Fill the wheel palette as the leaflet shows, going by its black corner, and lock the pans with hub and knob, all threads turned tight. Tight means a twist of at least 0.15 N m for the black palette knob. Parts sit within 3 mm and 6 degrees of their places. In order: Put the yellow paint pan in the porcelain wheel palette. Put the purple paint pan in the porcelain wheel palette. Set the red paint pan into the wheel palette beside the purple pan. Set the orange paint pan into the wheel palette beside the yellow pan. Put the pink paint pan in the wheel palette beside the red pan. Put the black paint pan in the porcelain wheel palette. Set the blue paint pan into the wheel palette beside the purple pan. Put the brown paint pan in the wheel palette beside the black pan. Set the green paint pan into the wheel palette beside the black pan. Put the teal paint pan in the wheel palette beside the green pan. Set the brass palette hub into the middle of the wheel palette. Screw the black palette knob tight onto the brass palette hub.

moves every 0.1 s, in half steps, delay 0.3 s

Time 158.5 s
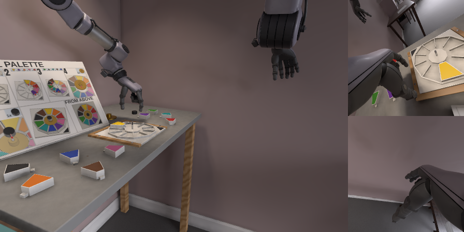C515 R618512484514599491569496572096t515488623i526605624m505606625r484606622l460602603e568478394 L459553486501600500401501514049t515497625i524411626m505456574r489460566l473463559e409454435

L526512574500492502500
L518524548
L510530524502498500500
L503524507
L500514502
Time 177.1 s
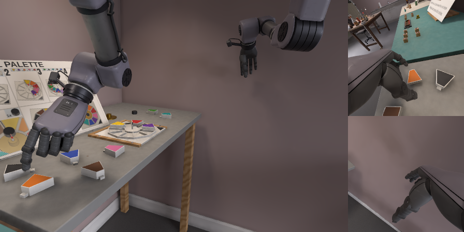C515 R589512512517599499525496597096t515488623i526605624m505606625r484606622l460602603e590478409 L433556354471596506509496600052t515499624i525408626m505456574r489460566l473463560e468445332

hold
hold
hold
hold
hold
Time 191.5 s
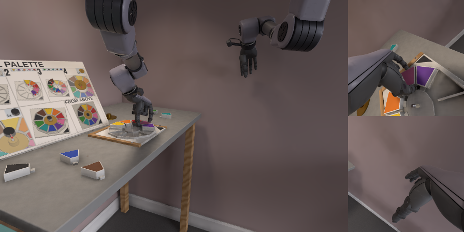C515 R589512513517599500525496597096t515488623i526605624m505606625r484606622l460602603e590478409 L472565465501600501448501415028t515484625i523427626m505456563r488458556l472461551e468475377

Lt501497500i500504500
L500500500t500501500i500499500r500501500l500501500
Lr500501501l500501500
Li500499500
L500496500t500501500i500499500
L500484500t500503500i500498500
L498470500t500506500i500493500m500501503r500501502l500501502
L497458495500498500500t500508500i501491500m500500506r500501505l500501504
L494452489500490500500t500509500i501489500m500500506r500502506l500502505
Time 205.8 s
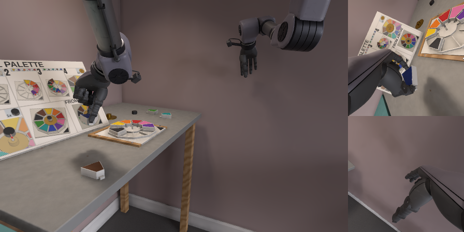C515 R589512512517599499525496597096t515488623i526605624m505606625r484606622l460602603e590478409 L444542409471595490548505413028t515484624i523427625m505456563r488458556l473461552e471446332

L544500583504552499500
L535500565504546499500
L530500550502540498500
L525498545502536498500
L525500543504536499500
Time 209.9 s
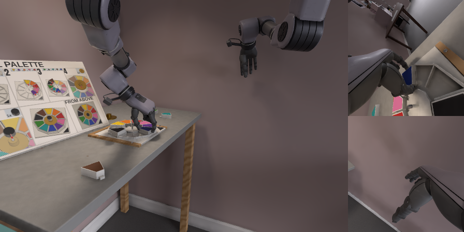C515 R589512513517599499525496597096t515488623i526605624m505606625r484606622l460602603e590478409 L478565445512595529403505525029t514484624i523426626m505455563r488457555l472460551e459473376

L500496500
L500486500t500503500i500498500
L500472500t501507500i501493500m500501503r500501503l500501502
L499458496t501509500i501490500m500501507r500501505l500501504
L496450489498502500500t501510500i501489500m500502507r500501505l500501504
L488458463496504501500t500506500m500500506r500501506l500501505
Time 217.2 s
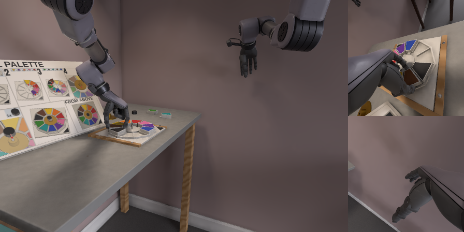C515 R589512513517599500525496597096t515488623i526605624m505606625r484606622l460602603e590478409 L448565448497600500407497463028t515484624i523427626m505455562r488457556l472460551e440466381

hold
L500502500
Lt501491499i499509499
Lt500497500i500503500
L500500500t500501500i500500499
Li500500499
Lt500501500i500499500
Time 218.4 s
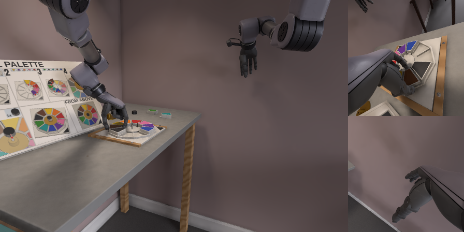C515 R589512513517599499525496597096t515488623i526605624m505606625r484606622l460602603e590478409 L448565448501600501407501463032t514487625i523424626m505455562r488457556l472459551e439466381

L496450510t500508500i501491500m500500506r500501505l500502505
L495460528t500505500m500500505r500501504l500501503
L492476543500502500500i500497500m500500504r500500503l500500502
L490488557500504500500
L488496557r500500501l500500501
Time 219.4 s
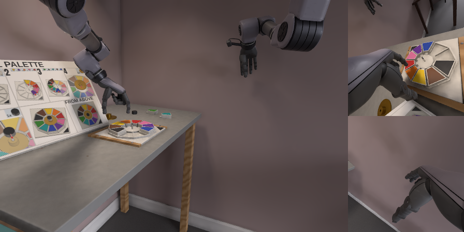C515 R589512513517599500525496597096t515488623i526605624m505606625r484606622l460602603e590478409 L445553463501600501406501465052t515500625i525408626m505456574r489460566l473462560e435464389

hold
B500501499
B501503492
B502508479
B503513465
B504518451
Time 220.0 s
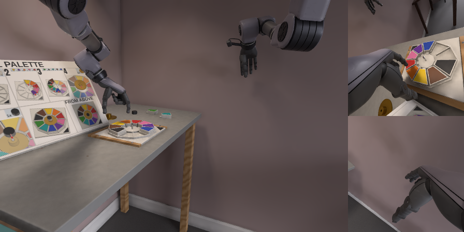C515 R589512512517599499526496597096t515488623i526605624m505606625r484606622l460602603e589478409 L445553464501600501406501466052t515500625i525408626m505456574r489460566l473462560e434465390

B505523440
B506526433
B507527430
L500500500 B508527428
B507526429
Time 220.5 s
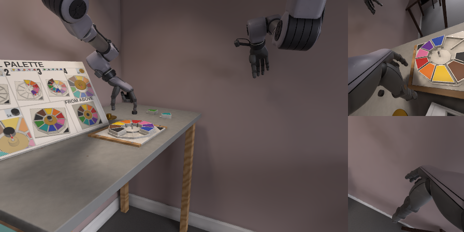C515 R602512503516599496544496590096t515488623i526605624m505606625r484606622l460602603e582478401 L451553483501600501401501485052t515500625i525408626m505456574r489460566l473462560e426465412

B506524435
B505521443
B504517455
B503512468
B502507483
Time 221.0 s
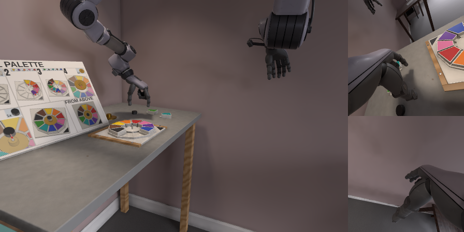C515 R615512488514599492565496576096t515488623i526605624m505606625r484606622l460602603e571478394 L464553506501600501400501510052t515500625i525408626m505456574r489460566l473462560e423465444

hold
hold
hold
hold
hold
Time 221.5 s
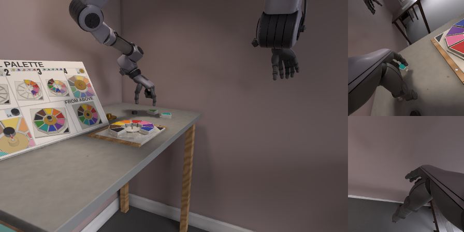C515 R618512484514599491569496572096t515488623i526605624m505606625r484606622l460602603e568478394 L468553512501600501401501516052t515500625i525408626m505456574r489460566l473462560e423465452

L503500509
L507500519
L514500545500502500500
L522500569500504502500
L526506582500504502500
L525514578500504500500
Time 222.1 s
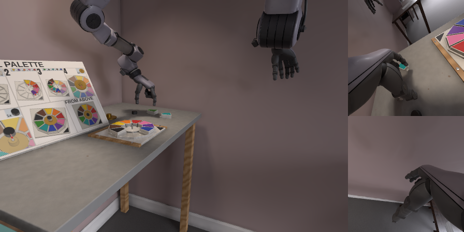C515 R618512484514599491569496572096t515488623i526605624m505606625r484606622l460602603e568478394 L469553515501600501401501516052t515500625i525408626m505456574r489460566l473462560e427466456

L517522554500504500500
L509528528
L503524509
L502516502
hold
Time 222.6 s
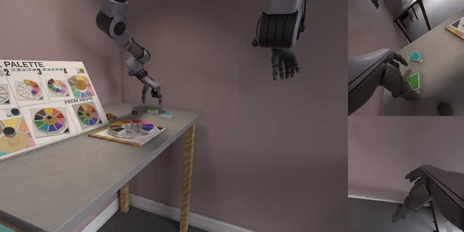C515 R618512484514599491569496572096t515488623i526605624m505606625r484606622l460602603e568478394 L475557533501600500402501520052t515500625i525408626m505456574r489460566l473462560e444468473

hold
hold
L500516500t500498500i500503500
L500532500t500494500i499507500
L502532502t500491500i499509500
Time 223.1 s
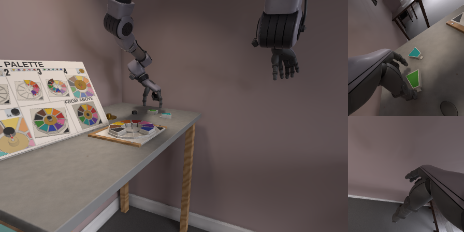C515 R618512484514599491569496572096t515488623i526605624m505606625r484606622l460602603e568478394 L475560533501600500402501520052t515500625i525408626m505456574r489460566l473462560e446468474

L502524500t500490500i499510500
L500516500t500490500i499510500
L500510500t500491500i499511500
Lt500492500i499505500
Lt500503500
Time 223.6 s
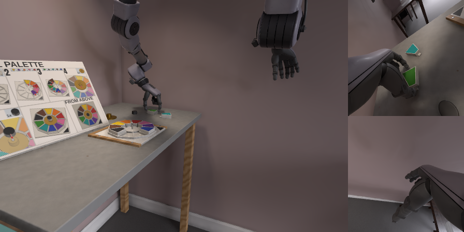C515 R618512484514599491569496572096t515488623i526605624m505606625r484606622l460602603e568478394 L475566533501600500402501520037t515489625i524420626m505456574r489460566l473462560e453467480

Lt501499499i500505499m500500499r500500499l500500499
Lt501494499i499510498m500500497r500500497l500500497
Lt501490499i499510498
L500498500m500500497r500500497l500500497
L500484500t501487498i499511498m500500497r500500497l500500498
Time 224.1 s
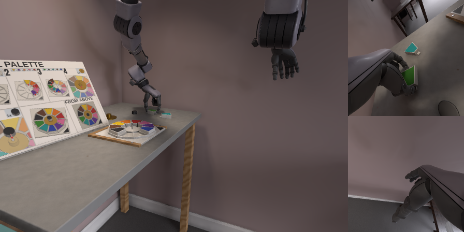C515 R618512484514599491569496572096t515488623i526605624m505606625r484606622l460602603e568478394 L475567533501600500402500520030t515486624i523427626m505456573r489460565l473462559e454467481

L498466500i499512498m500500497l500500498
L497450495500502500500m500500497r500500497l500500498
L498440489500506500500
L496450465498514498500m500500497r500499497l500499498
L493470438499522496500
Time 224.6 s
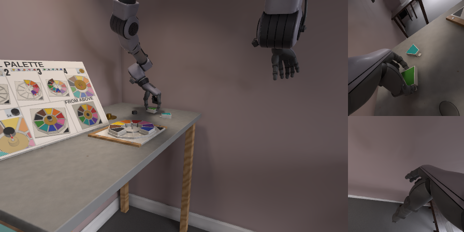C515 R618512484514599491569496572096t515488623i526605624m505606625r484606622l460602603e568478394 L475562533500600500402500520028t514485624i523427626m505456568r489460561l473462555e447468474

L488488408497534495500m500500497r500499498l500499498
L487498392497542495500
L486500382495546493500
L485502380495546495500m500499499r500498499l500499499
L485502380495546495500
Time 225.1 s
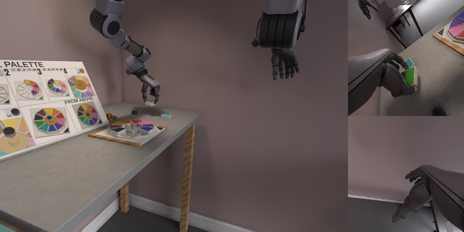C515 R618512484514599491569496572096t515488623i526605624m505606625r484606622l460602603e568478394 L473553517502600499408502540028t514485624i523427626m505456564r488459557l473461552e433468459

L486502382495546495500
L486500382492546497500
L487500380492546497500
L486502382492546499500
L485502380494546499500
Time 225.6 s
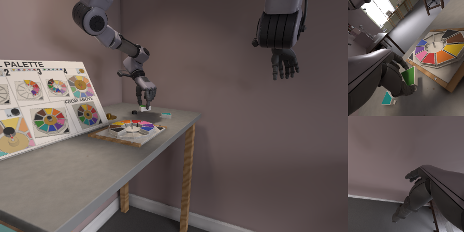C515 R618512484514599491569496572096t515488623i526605624m505606625r484606622l460602603e568478394 L469553485505600494434508575028t514485624i523427626m505455563r488457556l472460551e428469441

L488502382494546499500
L488502384492544499500
L490508397494540501500t503489499
L491516415496534501500
L495528446496522501500
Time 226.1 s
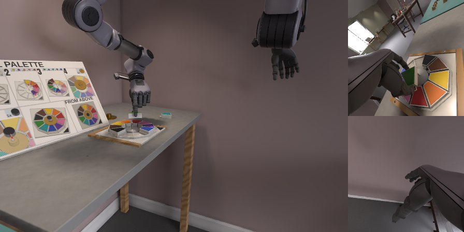C515 R618512484514599491569496572096t515488623i526605624m505606625r484606622l460602603e568478394 L465553452503599487472514595028t514485624i523427626m505455563r488457556l472460551e435469417

L497536471498512502500
L499530492
L500520498
hold
hold
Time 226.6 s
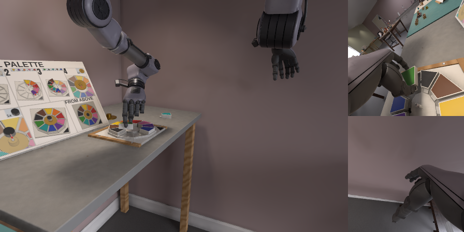C515 R618512484514599491569496572096t515488623i526605624m505606625r484606622l460602603e568478394 L464559435499599483494517598029t515485624i523428626m505455563r488457556l472460551e445470408

L500500500
hold
hold
L500502498498500500500t501488498
L500504498496498499500
L500506500
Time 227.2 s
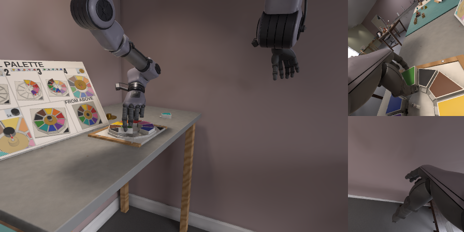C515 R618512484514599491569496572096t515488623i526605624m505606625r484606622l460602603e568478394 L463561435499599483494517598029t515485624i523428626m505455563r488457556l472460551e446470408

L500510502
L502510502504500499500
L501506504508500499500
L498506498516500499500
L499508494523500498500
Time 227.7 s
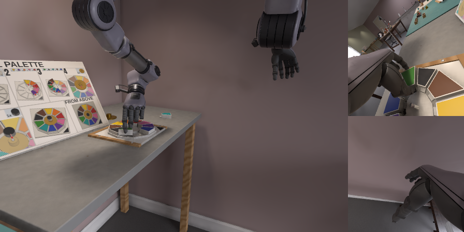C515 R618512484514599491569496572096t515488623i526605624m505606625r484606622l460602603e568478394 L464563435500598483493517598029t514485624i523428626m505455563r488457556l472460551e446471409

L499508492520500500500
L501506496512500500500
L500502498506500499500
hold
hold
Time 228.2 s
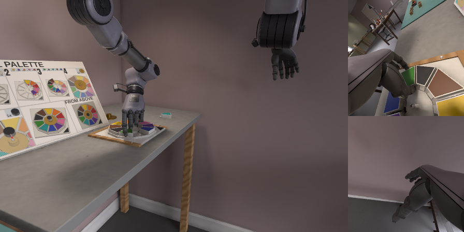C515 R618512484514599491569496572096t515488623i526605624m505606625r484606622l460602603e568478394 L464565434500600497493503600029t514485624i523427626m505455563r488457556l472460551e446468402

Lt501494500i499507499
L500500500t500499500i500501500
Lt500501500i500499500
hold
Li500499500
L500496500t500501500i500499500
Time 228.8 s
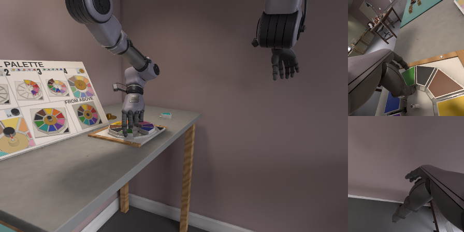C515 R618512484514599491569496572096t515488623i526605624m505606625r484606622l460602603e568478394 L464565435501600499493502600031t514486624i523427626m505455563r488457556l472460551e446467402

L500484500t500504500i500495500
L500472500t501508500i501490500m500501505r500502504l500501504
L502458502500498500500t501509500i501488499m500501506r500503506
L504452511500494500500t501509500i501490499m500500506r500502507l500501505
L512460535500478500500t500504500m500500506r500501506l500501505
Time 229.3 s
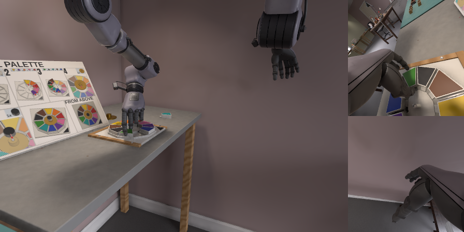C515 R618512484514599491569496572096t515488623i526605624m505606625r484606622l460602603e568478394 L464562435501600499493501600038t514491624i523421626m505456564r488458557l472461552e445466400

L522476561500462500500t500501500i500498500m500500505
L533488589500448500500t500499500r500500502
L540496607500436500500m500500502r500500501l500500501
L543500613500430500500r500500501
L544502617500426500500
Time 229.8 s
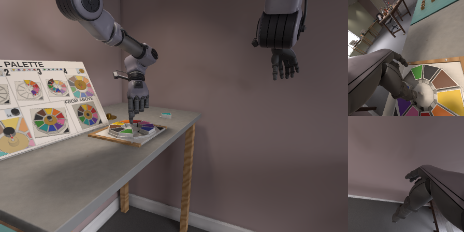C515 R618512484514599491569496572096t515488623i526605624m505606625r484606622l460602603e568478394 L469553447501600499467501594049t515498624i524411625m505456573r489460565l473462559e437467408

L544500617500426498500
L544500617500426498500
L542500619502426500500
L544500619502426500500
L545500616502426500500
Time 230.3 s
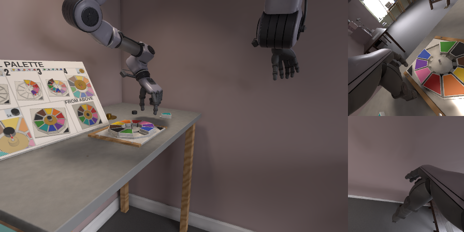C515 R618512484514599491569496572096t515488623i526605624m505606625r484606622l460602603e568478393 L480553478501600499415501553049t515497624i524411625m505456574r489460566l473462559e431469429

L543502615502428500500
L537508600502436500500
L532514585502446500500
L522524557502464500500
L511532528502480500500
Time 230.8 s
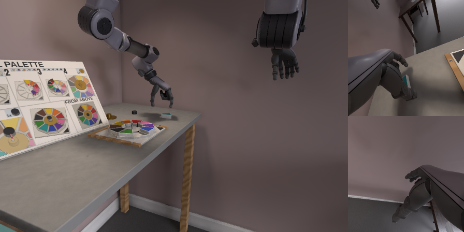C515 R618512484514599491569496572096t515488623i526605624m505606625r484606622l460602603e568478394 L491553509500600499400500490049t515497624i524411625m505456574r489460566l473462559e439474440

L503528509
L502516502
L500508502
hold
hold
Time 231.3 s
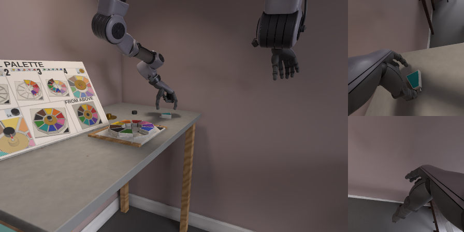C515 R618512484514599491569496572096t515488623i526605624m505606625r484606622l460602603e568478394 L494559517500600500404500472049t515497624i524411625m505456574r489460566l473462559e446476444

hold
L500516498t500495500i500505500
L500532498500502500500t500492500i499508500
L502532500t500490500i499511500
L500524500t500489500i499511500
L500516498t500489500i499506500
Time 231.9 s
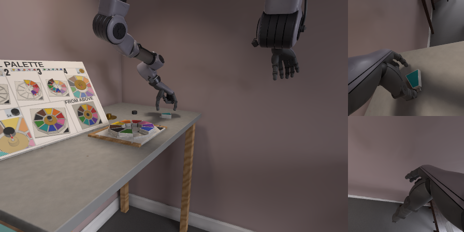C515 R618512484514599491569496572096t515488623i526605624m505606625r484606622l460602603e568478394 L494562516500600500404500472045t515495624i524414625m505456574r489460566l473462559e448476445

L500510500i500504500
Lt500503500i500502500
Lt501500500i500507499m500500499r500500499l500500499
Lt501494499i499511498m500500497r500500497l500500497
Lt501490499
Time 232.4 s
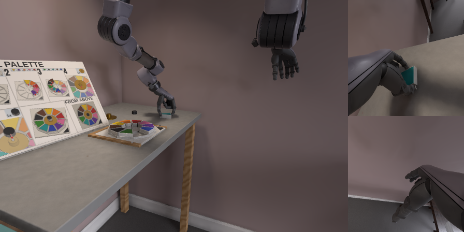C515 R618512484514599491569496572096t515488623i526605624m505606625r484606622l460602603e568478394 L494567517500600500404500473028t515483624i523424626m505456574r489460566l473462559e450477447

Lt501487498i499510498m500500497r500500497l500500498
L500498500i499511498m500500497r500500497l500500498
L500484500t501488499m500500497l500500498
L500466500m500500497r500500497l500500498
L499448496500502500500
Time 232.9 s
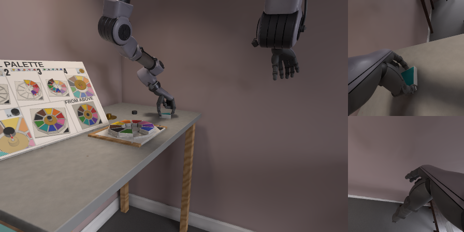C515 R618512484514599491569496572096t515488623i526605624m505606625r484606622l460602603e568478394 L494567517500600500404500473028t515484624i523427625m505456570r489460562l473462556e450477447

L496442487500506500500m500500497r500499497l500499498
L489452461500516498500
L479468433501528496500t502489498m500500497r500499498l500499498
L471486401499542492500
L466496380497552491500
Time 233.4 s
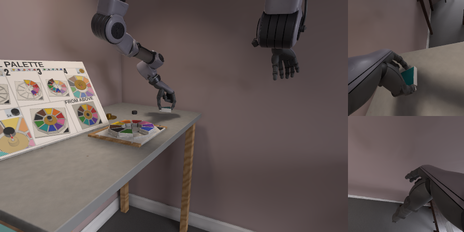C515 R618512484514599491569496572096t515488623i526605624m505606625r484606622l460602603e568478394 L494556515500600501403500476028t514484624i523427625m505456566r488459558l473461553e442475441

L463502374497554491500t503489499m500499499r500499499l500499499
L464502372497556491500
L462502369495556491500
L462502367494556491500
L464502370493556493500
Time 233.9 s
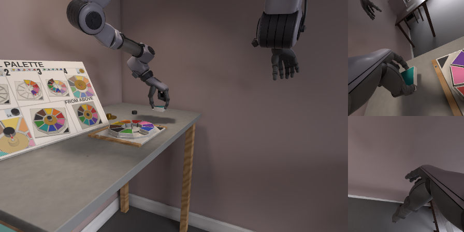C515 R618512484514599491569496572096t515488623i526605624m505606625r484606622l460602603e568478394 L486553485506600499402506519028t515484624i523427625m505455563r488458556l472460551e428468428

L466502372493556495500
L469510387493548495500
L474518404492542497500
L483530436494528497500
L494536466496514499500
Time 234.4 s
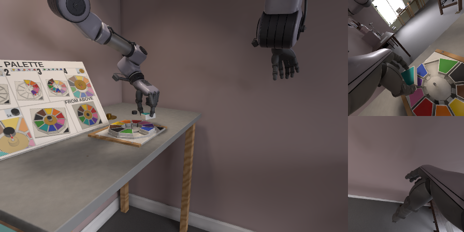C515 R618512484514599491569496572096t515488623i526605624m505606625r484606622l460602603e568478394 L476553450510599490425514564029t515484624i523427625m505455563r488458556l472460551e426463413

L496530487498506500500
L499520496
hold
hold
Lt501488498r500499500
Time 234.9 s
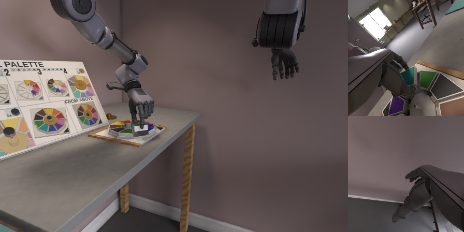C515 R618512484514599491569496572096t515488623i526605624m505606625r484606622l460602603e568478394 L473560438510598485438518576029t515484624i523427625m505455563r488458556l472460551e432466410

L500500500
hold
L504500499
L508498499498498498500
L508500499
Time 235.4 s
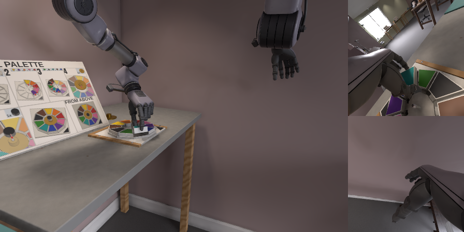C515 R618512484514599491569496572096t515488623i526605624m505606625r484606622l460602603e568478394 L473561438510598485438518576028t515484624i523427625m505455563r488457556l472460551e433466410

L502504500
L500508500
L500510502
L499510504504500501500
L497508504508500503500
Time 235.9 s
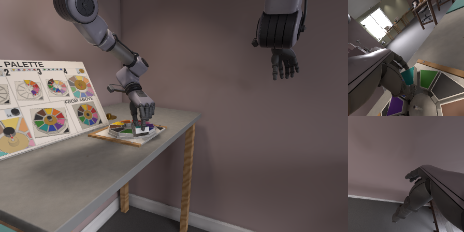C515 R618512484514599491569496572096t515488623i526605624m505606625r484606622l460602603e568478394 L474561438511598485437519576028t515484624i523427625m505455563r488457556l472460551e434466410

L500510502513500508500
L504512499518500511500t501491500i499513498
L500500502498500498500
L497498504
L497500506494500497500
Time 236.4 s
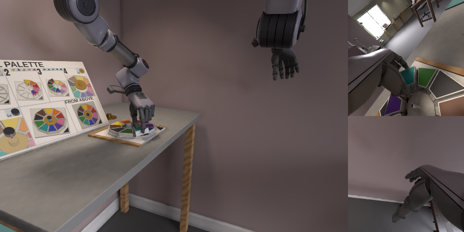C515 R618512484514599491569496572096t515488623i526605624m505606625r484606622l460602603e568478394 L474563438507599491437511576027t515482623i523424625m505455563r488457556l472460551e436466406

hold
L502502500
hold
hold
hold
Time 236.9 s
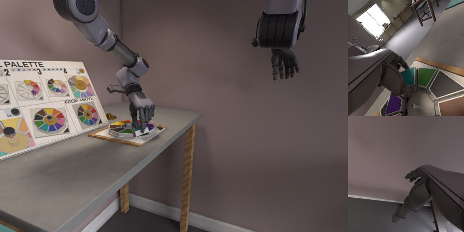C515 R618512484514599491569496572096t515488623i526605624m505606625r484606622l460602603e568478394 L474563438509599489437514576028t515484625i523427626m505455563r488457556l472460551e434466409

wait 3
L502498500
L502494500
L500494502493502507500t502488498
L500496502485504516500
L501496504480504519500
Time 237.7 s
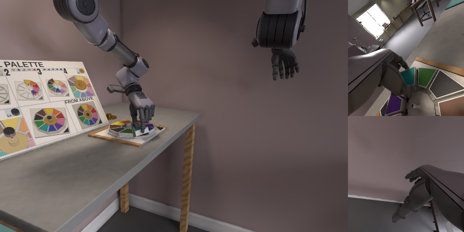C515 R618512484514599491569496572096t515488623i526605624m505606625r484606622l460602603e568478394 L474562438509599489437514576028t514484625i523427626m505455563r488457556l472460551e434466408

L502496502482504519500
L500498502490502512500
hold
hold
hold
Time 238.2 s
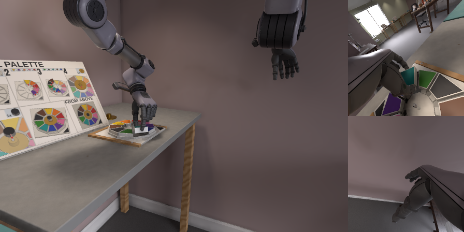C515 R618512484514599491569496572096t515488623i526605624m505606625r484606622l460602603e568478394 L473561438495597476437515576028t515484624i523427626m505455563r488457556l472460551e441470412

hold
hold
L498502500503500496500
L496504497508498489500
L496506497508496487500
L498510500
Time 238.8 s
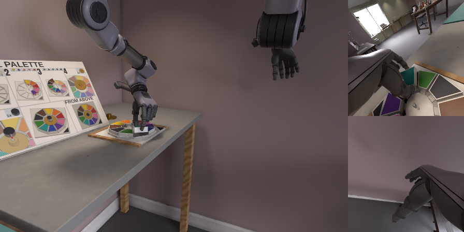C515 R618512484514599491569496572096t515488623i526605624m505606625r484606622l460602603e568478394 L473561438495597476437516576028t515484624i523427626m505455563r488457556l472460551e440470412

L499510504502500498500
L499508506506500503500
L498506502511500508500
L503508494516500511500
L503508492518500511500
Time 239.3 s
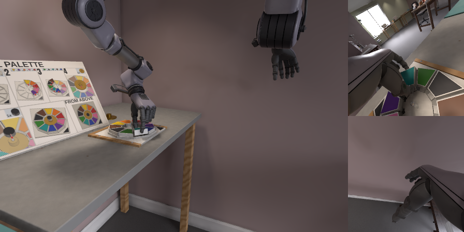C515 R618512484514599491569496572096t515488623i526605624m505606625r484606622l460602603e568478394 L473564439500598481436514576028t515484624i523427626m505455563r488457556l472460551e438469412

L503506494515500509500
L503504496509500506500
hold
hold
hold
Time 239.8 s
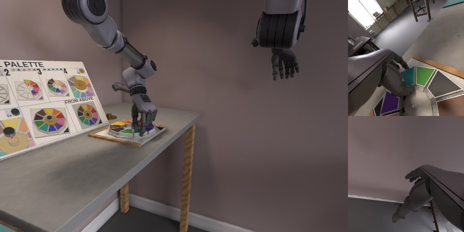C515 R618512484514599491569496572096t515488623i526605624m505606625r484606622l460602603e568478394 L473565438492599494436499577028t515484624i523427626m505455563r488457556l472460551e443467404

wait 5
Lt503490499i499511498
Lt501495499i499505499
Lt499500500i500499500
Lt499500500
Lt499500500i500499500
